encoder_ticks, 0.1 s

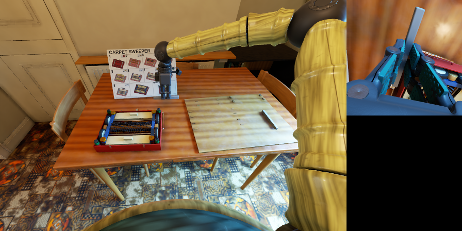R joints 119 27 56 96 -65 -69 -28, 774 -67 897, 0 1 -100, -100 9 0, 11. Torso joints 522. Base. Head -8 44. Camera 131 -13 1374, 71 -11 -70, -15 -99 0
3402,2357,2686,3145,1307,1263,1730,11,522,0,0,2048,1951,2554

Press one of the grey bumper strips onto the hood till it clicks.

3397,2307,2703,3131,1321,1266,1766,0,522,0,0,2048,1951,2554
